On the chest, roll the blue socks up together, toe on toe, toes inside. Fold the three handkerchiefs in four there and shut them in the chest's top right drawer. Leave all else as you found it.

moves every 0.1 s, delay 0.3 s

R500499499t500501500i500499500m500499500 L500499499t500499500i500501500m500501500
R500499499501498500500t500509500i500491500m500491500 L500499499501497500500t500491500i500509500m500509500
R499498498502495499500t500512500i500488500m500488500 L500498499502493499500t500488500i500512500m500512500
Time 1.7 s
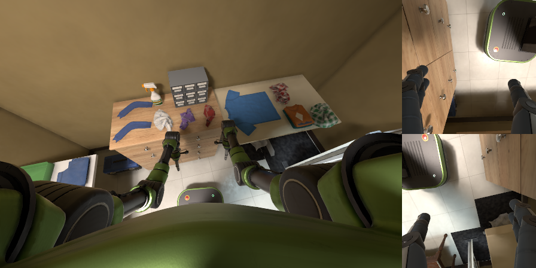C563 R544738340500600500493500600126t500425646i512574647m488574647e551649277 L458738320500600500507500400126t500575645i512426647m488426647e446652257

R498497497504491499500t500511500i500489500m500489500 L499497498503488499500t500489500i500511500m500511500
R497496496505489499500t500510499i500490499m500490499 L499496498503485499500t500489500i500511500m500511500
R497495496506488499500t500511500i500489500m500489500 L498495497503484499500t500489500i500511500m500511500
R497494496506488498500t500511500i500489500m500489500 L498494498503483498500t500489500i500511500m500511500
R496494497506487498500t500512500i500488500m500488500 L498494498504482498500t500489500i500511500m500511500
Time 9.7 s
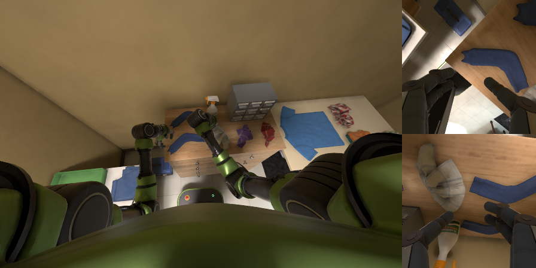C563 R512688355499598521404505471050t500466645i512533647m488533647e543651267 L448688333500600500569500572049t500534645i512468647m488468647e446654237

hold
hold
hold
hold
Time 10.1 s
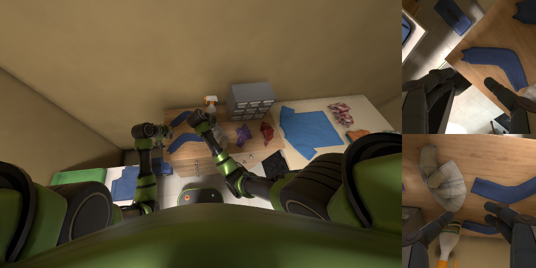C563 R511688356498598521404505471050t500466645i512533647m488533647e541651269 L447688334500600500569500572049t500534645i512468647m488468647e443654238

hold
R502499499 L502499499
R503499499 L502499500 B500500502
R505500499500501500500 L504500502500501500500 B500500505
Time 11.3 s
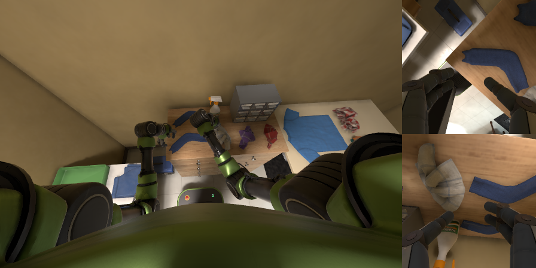C563 R515688356499598521404505474050t500466645i512533647m488533647e543652267 L450688335500600500571500570049t500534645i512468647m488468647e444654240

R528499492500506500500 L524500506500506500500 B501500523
R528499492500507500500 L525499507501506499500 B501500524
R529500492500506500500 L526499507501506499500 B501500524
R529500492500507499500 L526500507500507499500 B501500524
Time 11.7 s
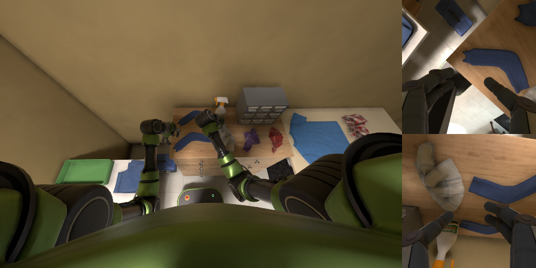C563 R523688354500598521402504480050t500466645i512533647m488533647e546652264 L457688338500600500576501565049t500534645i512468647m488468647e444654243

R528500491500506499500 L526500505500506500500 B501500523
R527499491500506499500 L525499505500506500500 B501500523
R526499490500506500500 L524499504500506500500 B500500522
R524499491500506500500 L523499504500506500500 B500500521
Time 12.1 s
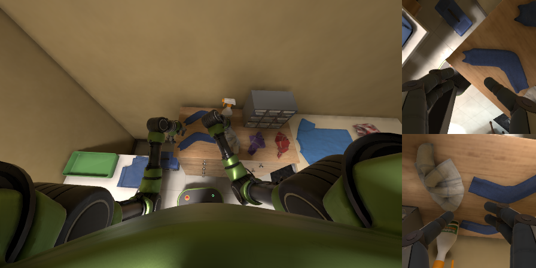C563 R532688352501598520401504487050t500466645i512533647m488533647e548653261 L465688340500600500580500560049t500534645i512468647m488468647e444654246

R522499491500505500500 L521499503500505500500 B500500519
R520500491500505500500 L519499502500505500500 B501500517
R517500492500504500500 L517500502500504500500 B501500514
R515500494500504500500 L514499502 B501500512
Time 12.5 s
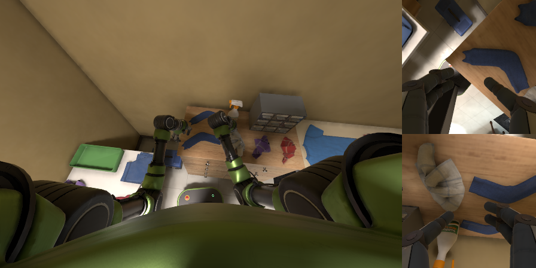C563 R540688349503598520400504493050t500466645i512533647m488533647e550653258 L473688342500600500584500554049t500534645i512468647m488468647e445653250

R512499494 L512499501501503499500 B500500509
R509499495 L509499500 B500500507
R506499496
R503499497501501500500 L503500498500501500500
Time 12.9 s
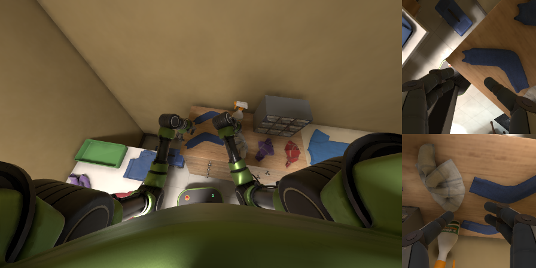C563 R545688347504598520400504498050t500466645i512533647m488533647e552654255 L478688343500600500586500551049t500534645i512468647m488468647e446653252

L501500499
hold
hold
hold
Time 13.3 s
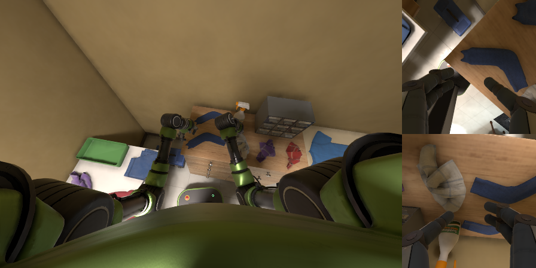C563 R548688346504598520400504500050t500466645i512533647m488533647e552654254 L481688343500600500587499549049t500534645i512468647m488468647e446653253

hold
R494501511499499500500t500502500i500499500m500499500 L503500510i500501500m500501500
R488503524t500511498i500492499m500492499 L506501521t500491499i500507499m500507499
R483505538498498500500t500503500i500497500m500497500 L509502533t500498501i500502500m500502500
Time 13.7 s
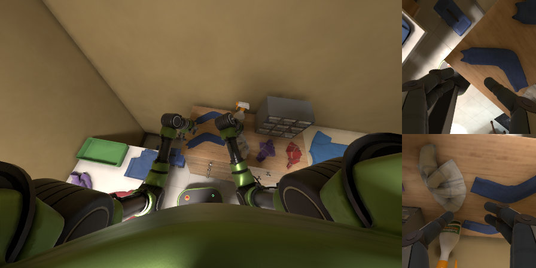C563 R548688346504598521400504500050t500466645i512533647m488533647e552654254 L481688343500600500587500549049t500534645i512468647m488468647e446653253

R481506546497498499500t500511497i500491498m500491498 L511503540500499500500t500489498i500509498m500509498
R482506550497497499500t500498501i500499501m500499501 L512504543t500503500i500498500m500498500
R484506552497497499500i500500501m500500501 L513504545
R486506553497497500500 L514505546t500505501
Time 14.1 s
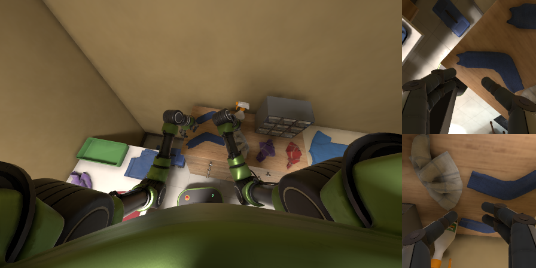C563 R545689354504598519400504499039t500472645i512529646m488529646e550653260 L483688350500600500587500549041t500529645i512471646m488471646e447652259

R489506554497497500500i500501500m500501500 L514505547501499500500t500502501
R492506555497497500500 L515506547
R495506555497497500500 L514506548
R498506554497497500500 L514507547
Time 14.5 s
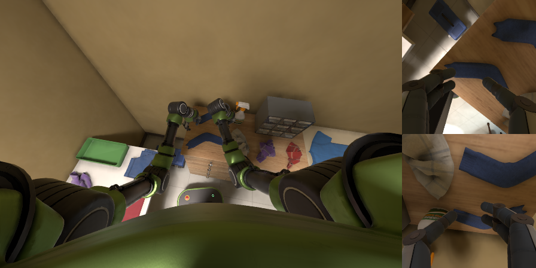C563 R540691370505599515400505496039t500471646i512528647m488528647e545649276 L487690364500600499587500549044t500531645i512470646m488470646e451649271

R501505551497498501500 L513508545
R503505548497498501500 L513508541
R504504543497498501500 L512507536
R504502529 L508505524
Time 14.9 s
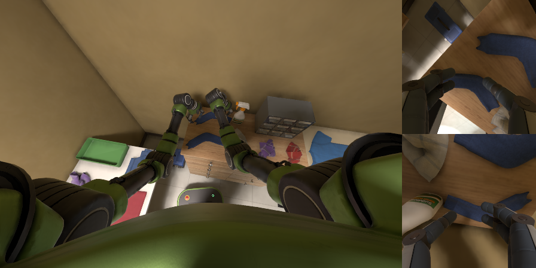C563 R539694387504599511400505492040t500471646i512528647m488528647e541641293 L492693379500600499587500550045t500532646i512470646m488470646e455642285

R503500515 L504502513
hold
hold
hold
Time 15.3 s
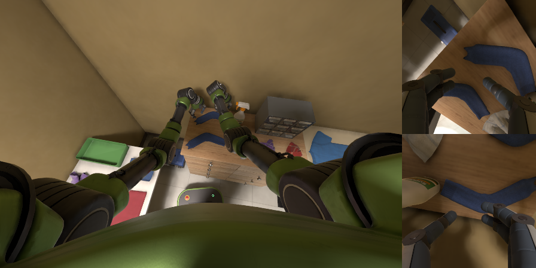C563 R540695400503600508401504490040t500471646i512528647m488528647e539630308 L495695390500600500587500550045t500532646i512470646m488470646e458633297

hold
hold
hold
R499499500
